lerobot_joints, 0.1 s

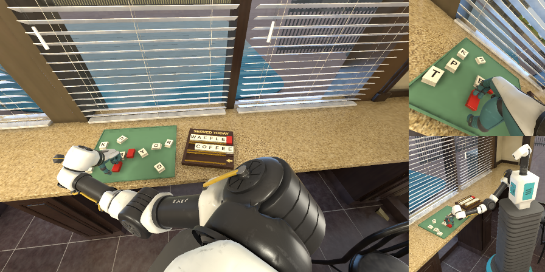R joints 41 -14 49 -42 -76 67, 620 -164 49, -3 5 -100, 58 -81 -6, 45, tips 15 17 124, 24 77 125, 6 77 125, -10 40 66, -21 39 59. Torso joints 442. Base. Head -56 46. Camera 38 -69 676, 39 -58 -72, -83 -56 0
{"j1.pos": 41.4, "j2.pos": -14.4, "j3.pos": 48.7, "j4.pos": -41.6, "j5.pos": -76.4, "j6.pos": 67.4, "grip.pos": 46, "thumb_x.pos": 14.6, "thumb_y.pos": 17.3, "thumb_z.pos": 124.4, "index_x.pos": 24.1, "index_y.pos": 76.8, "index_z.pos": 125.3, "middle_x.pos": 6.2, "middle_y.pos": 76.8, "middle_z.pos": 125.3, "ring_x.pos": -9.8, "ring_y.pos": 39.9, "ring_z.pos": 65.9, "little_x.pos": -21.1, "little_y.pos": 39.1, "little_z.pos": 59.4, "t1.pos": 442.4, "forward.pos": 0.0, "left.pos": 0.0, "turn_left.pos": 0.0, "pan.pos": -56.0, "tilt.pos": 45.9}

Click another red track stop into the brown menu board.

{"j1.pos": 41.8, "j2.pos": -14.1, "j3.pos": 46.5, "j4.pos": -44.6, "j5.pos": -74.1, "j6.pos": 69.4, "grip.pos": 47, "thumb_x.pos": 14.7, "thumb_y.pos": 17.4, "thumb_z.pos": 124.3, "index_x.pos": 24.2, "index_y.pos": 76.8, "index_z.pos": 125.3, "middle_x.pos": 6.2, "middle_y.pos": 76.8, "middle_z.pos": 125.4, "ring_x.pos": -9.9, "ring_y.pos": 40.5, "ring_z.pos": 65.3, "little_x.pos": -20.8, "little_y.pos": 39.0, "little_z.pos": 59.4, "t1.pos": 442.4, "forward.pos": 0.0, "left.pos": -0.1, "turn_left.pos": 0.0, "pan.pos": -55.9, "tilt.pos": 45.8}
